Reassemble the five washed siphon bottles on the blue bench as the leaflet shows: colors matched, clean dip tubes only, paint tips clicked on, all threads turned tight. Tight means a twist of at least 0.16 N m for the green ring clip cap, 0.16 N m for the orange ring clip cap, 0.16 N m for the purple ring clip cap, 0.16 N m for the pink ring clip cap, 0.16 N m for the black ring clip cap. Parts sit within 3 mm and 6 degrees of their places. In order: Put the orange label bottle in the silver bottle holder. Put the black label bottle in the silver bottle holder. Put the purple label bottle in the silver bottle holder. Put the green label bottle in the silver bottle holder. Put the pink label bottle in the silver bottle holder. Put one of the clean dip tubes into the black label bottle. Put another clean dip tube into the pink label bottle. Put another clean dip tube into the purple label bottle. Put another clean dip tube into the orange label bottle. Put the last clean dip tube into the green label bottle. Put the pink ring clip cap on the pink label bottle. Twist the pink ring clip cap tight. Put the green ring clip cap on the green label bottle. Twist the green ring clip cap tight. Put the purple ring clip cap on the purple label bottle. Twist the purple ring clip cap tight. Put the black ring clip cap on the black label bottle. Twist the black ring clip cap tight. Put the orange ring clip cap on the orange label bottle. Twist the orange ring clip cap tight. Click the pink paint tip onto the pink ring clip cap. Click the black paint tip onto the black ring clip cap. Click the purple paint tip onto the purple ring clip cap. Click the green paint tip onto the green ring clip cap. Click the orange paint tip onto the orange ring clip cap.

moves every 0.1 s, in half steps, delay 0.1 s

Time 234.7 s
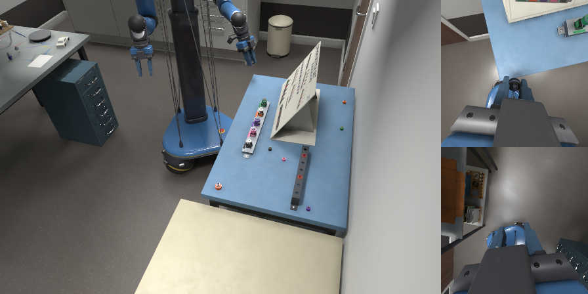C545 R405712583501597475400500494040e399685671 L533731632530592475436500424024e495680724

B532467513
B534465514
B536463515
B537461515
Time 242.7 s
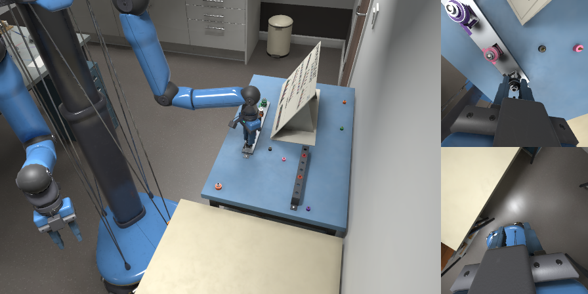C545 R385712371512597478412500453040e343685448 L522742500501600500544500410024e442685510

L500500500500500500500
L500500500500508500500
L500500500500544500500
L500500500500582500500
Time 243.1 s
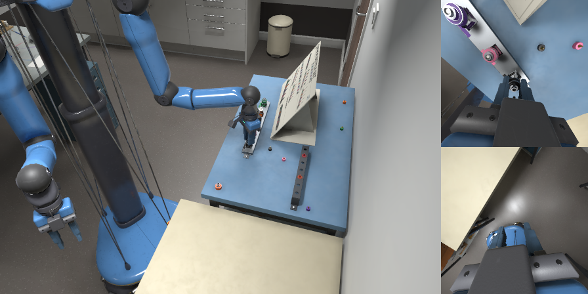C545 R385712371512597478412500453040e343685448 L522742500501600500538500407024e442685510

L500502500500598500500
L498502499500600500500
L498500499500602500500
L498500499502602501500
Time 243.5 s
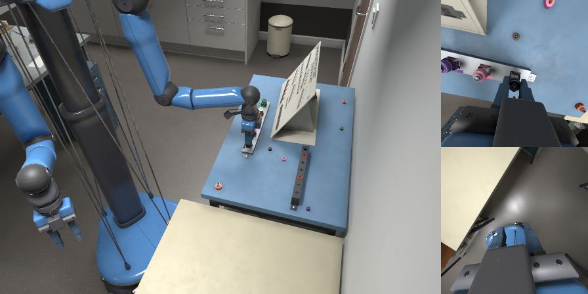C545 R385712371512597478412500453040e343685448 L522742500501600500465500406024e442685510

L498500499500602503500
L497500500499602502500
L497500500499602502500
L498500499500602500500
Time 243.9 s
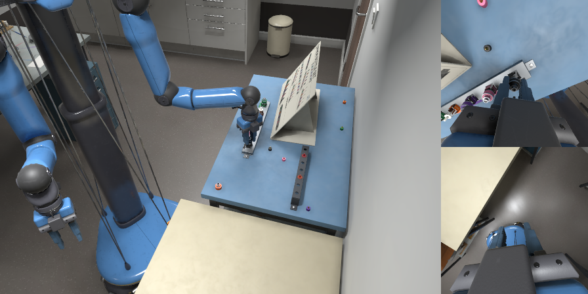C545 R385712371512597478412500453040e343685448 L522742500501600500405501467024e442685510

L498500499500602500500
L497500500502602501500
L497500500500602503500
L497500500500602503500
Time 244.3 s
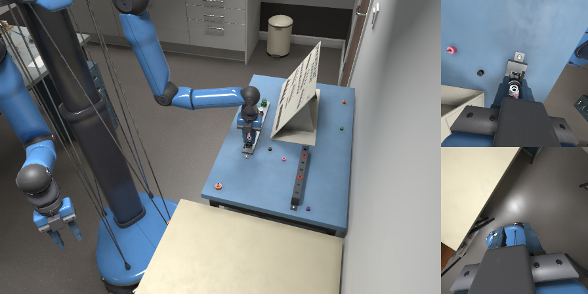C545 R385712371512597478412500453040e343685448 L522742500501600500410501544024e442685510

L499500502500602500500
L499500502500602500500
L497500500502600501500
L497500500502594501500
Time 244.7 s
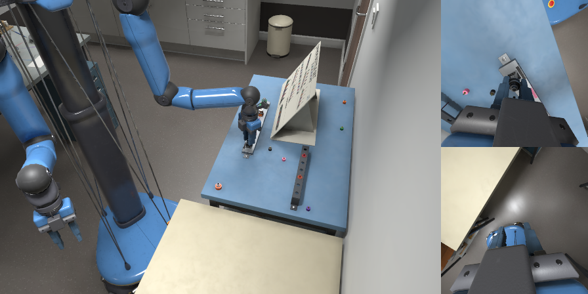C545 R385712370512597478412500453040e343685448 L522742500501600500467500594024e442685510

L499500502499558502500
L499500502499520502500
hold
hold
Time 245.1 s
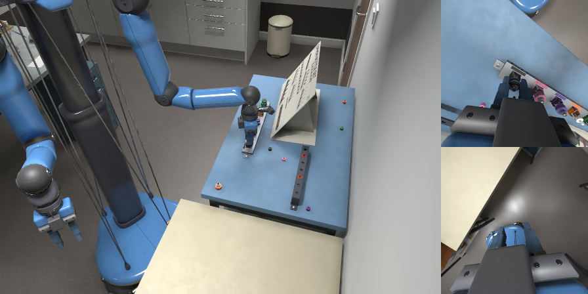C545 R385712370512597478412500453040e343685448 L522742500500600499493501600024e442685510

L500500500502500501510
L500500500502500501509
hold
hold
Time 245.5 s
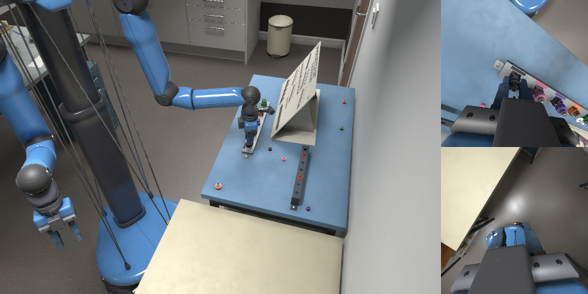C545 R385712371512597478412500453040e343685448 L522742500500600500493500600029e442684510

L500498500500492500500
L500498500500454500500
L500500500500412500500
L500500500500394500500
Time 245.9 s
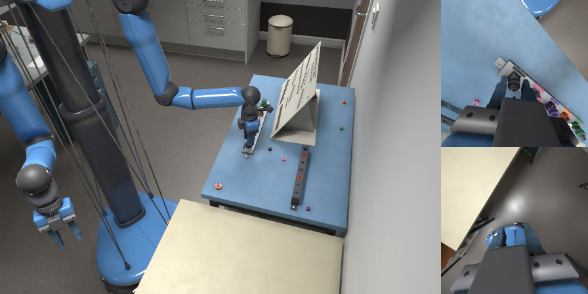C545 R385712371512597478412500453040e343685448 L522742500500600500468500595033e442684510

L500498500501392498500
L500498500501390498500
L500500500498390499500
L500500500498392499500
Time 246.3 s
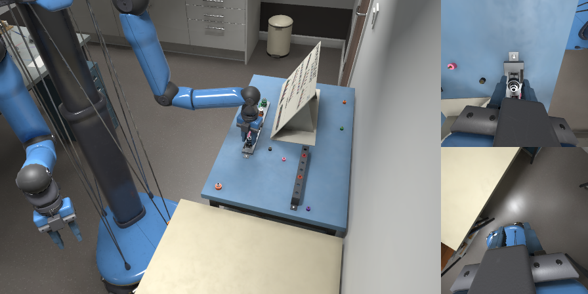C545 R385712371512597478412500453040e343685448 L522742500500600500405500530033e442685510

L500500500500390500500
L500500500500390500500
L500498500500392500500
L500498500500392500500
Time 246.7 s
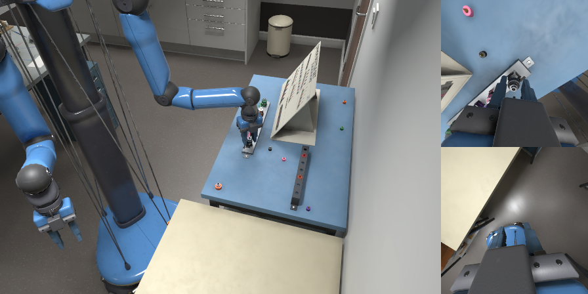C545 R385712371512597478412500453040e343685448 L522742500501600500409501458033e442685510

L500500500500390500500
L499500502500390500500
L500498500498392499500
L500498500498392499500
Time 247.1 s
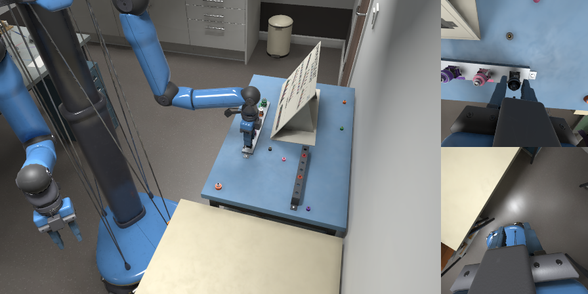C545 R385712371512597478412500453040e343685448 L522742500501600500480500402033e442685510

L500500500500390500500
L500500500500390500500
L500500500500392500500
L500500500500392500500
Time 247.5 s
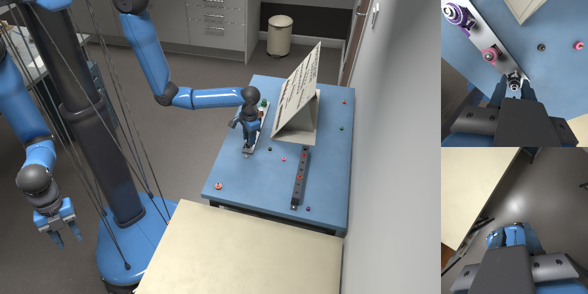C545 R385712371512597478412500453040e343685448 L522742500500600500560500420033e442684510

L500498500498390499500
L499498502498390499500
L499500502500392500500
L500500500500392500500
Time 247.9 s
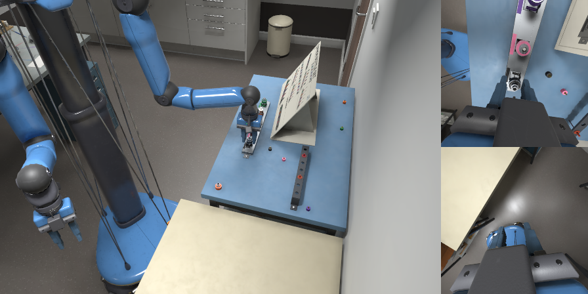C545 R385712371512597478412500453040e343685448 L522742500500600500600500491033e442685510

L500500500500390500500
L500498500500390500500
L500498500500392500500
L500500500498392499500
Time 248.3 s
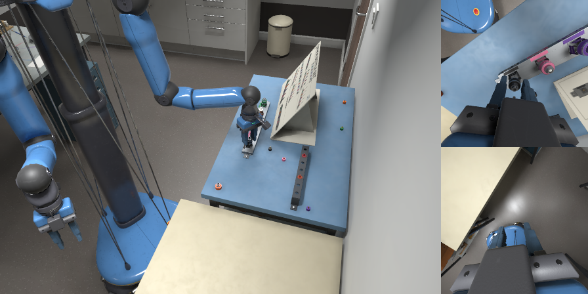C545 R385712370512597478412500453040e343685448 L522742500500600500580500560033e442684510

L500500500500398500467
L500498500500438500500
L500498500501478498500
hold
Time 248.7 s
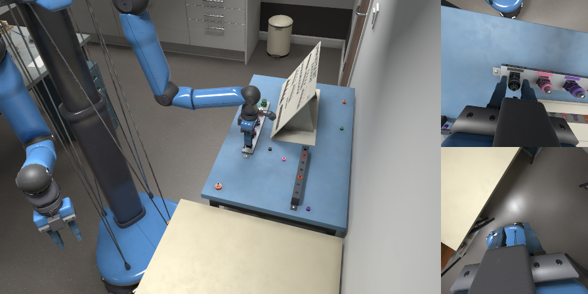C545 R385712371512597478412500453040e343685448 L522742500500600500533500595033e442684510

hold
hold
L500500500500508500500
L500500500500548500500
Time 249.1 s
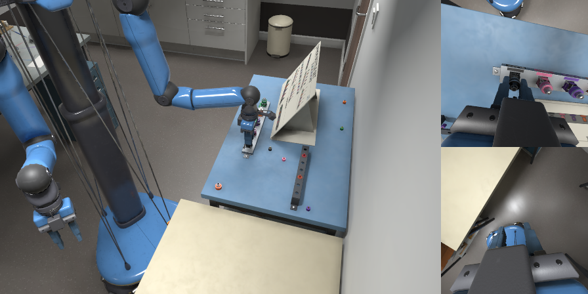C545 R385712371512597478412500453040e343685448 L522742500501600500534500594024e442685510

L500500500499590502500
L500500500499606502500
L498500499500608500500
L498500499500608500500
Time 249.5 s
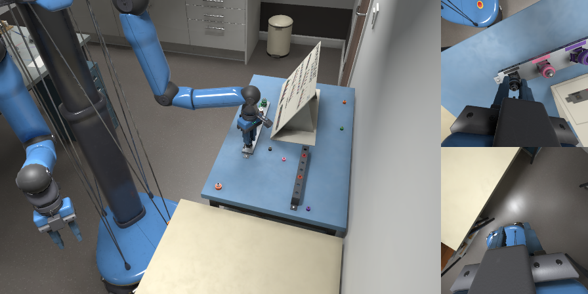C545 R385712371512597478412500453040e343685448 L522742500500600500584500554024e442684510

L498500499500608500500
L498500499499610502500
L498500499500610503500
L498500499502610501500
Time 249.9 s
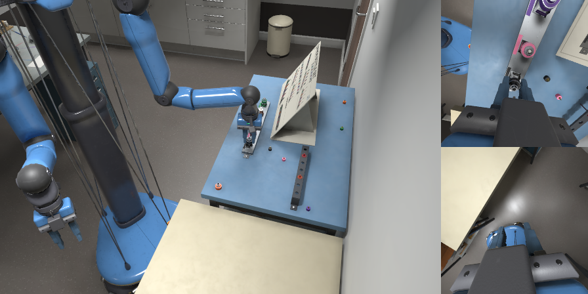C545 R385712371512597478412500453040e343685448 L522742500501600500597499474024e442685510

L497500500500610500500
L497500500499608502500
L497500500500608503500
L497502500502610501500
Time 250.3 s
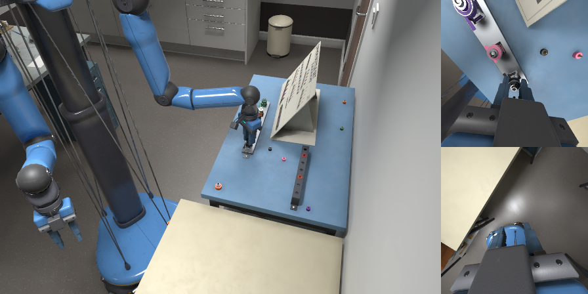C545 R385712370512597478412500453040e343685448 L522742500501600500545499411024e442685510

L497502500502610501500
L497500500502610501500
L497502500502608501500
L499502502502608501500
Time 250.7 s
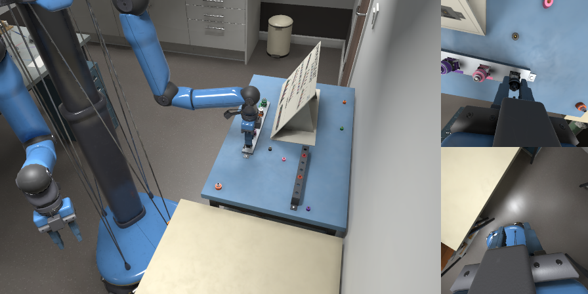C545 R385712370512597478412500453040e343685448 L522742500501600500464500407024e442685510

L499500502500610503500
L499500502500610503500
L500502500500610500500
L498500499500610500500
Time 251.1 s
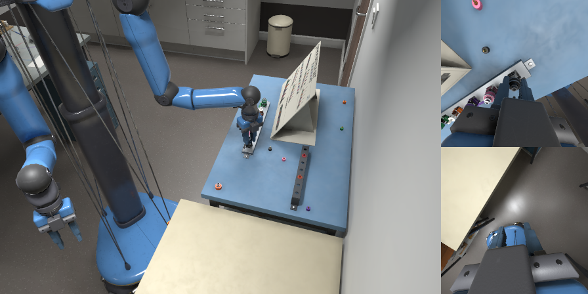C545 R385712370512597478412500453040e343685448 L522742500500600500406500465024e442684510

L498500499500608500500
L500502500500608500500
L500500500500610500500
L498500499500610500500
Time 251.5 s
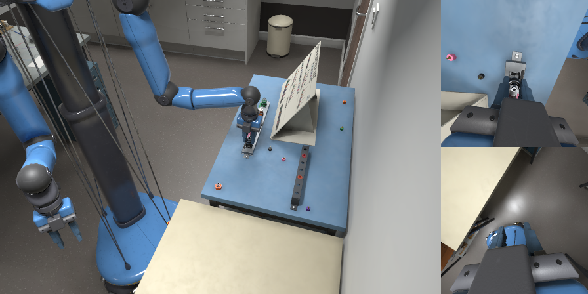C545 R385712371512597478412500453040e343685448 L522742500501600500411500546024e442685510

L498500499500610500500
L499500502500610503500
L499500502500602503500
L500500500500562500500
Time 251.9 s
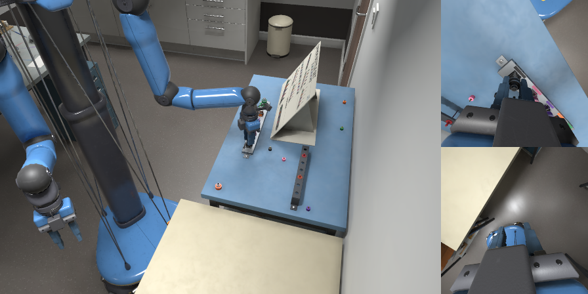C545 R385712371512597478412500453040e343685448 L522742500500600500475500597024e442685510

hold
L500500500500504500500
hold
hold
